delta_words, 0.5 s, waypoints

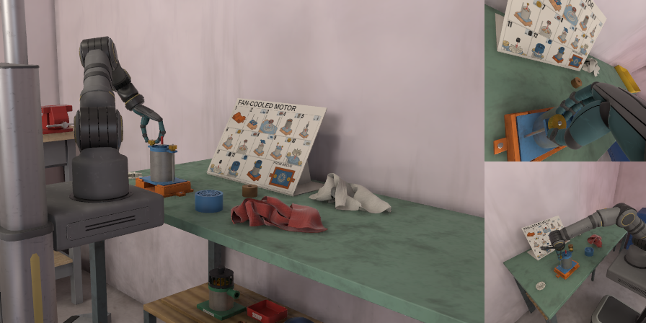R -286 305 1858, -1 100 0, 99 1 -15, 22, tips 14 20 104, 20 55 106, 6 55 105. Base. Camera 463, 0 20 98, 100 -1 0

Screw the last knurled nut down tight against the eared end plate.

R left 2 near 1 ccw 65 open 7t499498500i500506500m500504500 B500500500
